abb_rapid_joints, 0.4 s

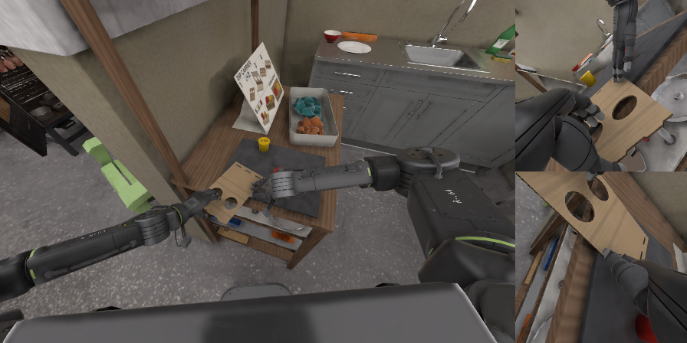R joints 71 36 -105 116 37 -66 51, 425 -70 19, -3 -28 -96, 75 62 -21, 27, tips 47 87 63, 23 122 80, 3 131 83, -15 121 82, -34 105 70. L joints 30 66 -73 126 -1 -25 58, 406 136 31, 27 -24 -93, -71 60 -36, 57, tips 13 -4 104, 18 -74 105, 3 -74 105, -10 -75 102, -23 -74 92. Torso joints 812. Base. Head -4 53. Camera 126 -4 594, 60 -4 -80, -7 -100 0
T_ROB_R: MoveAbsJ [71.3,35.6,-104.5,116.1,37.2,-66.0,50.8], vmax, fine, tool0;
T_ROB_R: g_MoveTo 26.7;
T_ROB_R: Set_thumb [46.6,87.0,62.6];
T_ROB_R: Set_index [22.7,121.5,80.3];
T_ROB_R: Set_middle [3.1,131.1,82.5];
T_ROB_R: Set_ring [-15.0,121.3,81.5];
T_ROB_R: Set_little [-33.7,104.7,70.0];
T_ROB_L: MoveAbsJ [29.6,65.6,-72.8,125.7,-1.3,-25.3,58.2], vmax, fine, tool0;
T_ROB_L: g_MoveTo 57.0;
T_ROB_L: Set_thumb [12.6,-4.4,104.3];
T_ROB_L: Set_index [17.6,-73.9,105.4];
T_ROB_L: Set_middle [3.4,-74.1,105.2];
T_ROB_L: Set_ring [-10.4,-74.5,102.2];
T_ROB_L: Set_little [-23.1,-74.3,91.6];
Set_torso [811.8];
Set_base [0.0,0.0,0.0];
Set_head [-4.0,52.8];

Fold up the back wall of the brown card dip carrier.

T_ROB_R: MoveAbsJ [71.5,34.8,-104.9,114.8,39.3,-66.4,49.6], vmax, fine, tool0;
T_ROB_R: g_MoveTo 11.7;
T_ROB_R: Set_index [21.7,119.3,83.4];
T_ROB_R: Set_middle [8.2,118.1,96.6];
T_ROB_R: Set_ring [-15.1,121.3,81.5];
T_ROB_R: Set_little [-33.6,104.6,70.3];
T_ROB_L: MoveAbsJ [30.3,64.3,-71.1,126.9,-1.3,-27.3,58.6], vmax, fine, tool0;
T_ROB_L: g_MoveTo 58.8;
T_ROB_L: Set_thumb [12.9,-3.7,104.3];
T_ROB_L: Set_index [17.6,-75.9,105.4];
T_ROB_L: Set_middle [3.4,-76.1,105.2];
T_ROB_L: Set_ring [-10.4,-76.5,102.2];
T_ROB_L: Set_little [-23.1,-75.3,91.6];
Set_base [-0.1,-0.1,0.0];
Set_head [-3.9,52.8];
